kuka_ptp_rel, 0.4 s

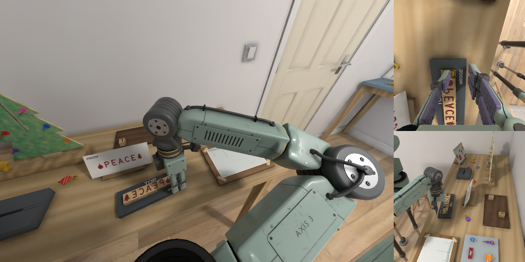R joints 86 102 -59 140 122 -99 -35, 480 -54 48, 0 0 -100, -100 -9 0, 37. Torso joints 525. Base. Camera 235 -31 446, 73 -28 -63, -36 -93 0

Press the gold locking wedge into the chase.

PTP_REL {A1 -0.28, A2 -0.48, A3 -3.98, A4 0.74, A5 -1.61, A6 1.05, A7 0.09}
SET_base({forward 0.3, left 0.1, turn_left 0.00})
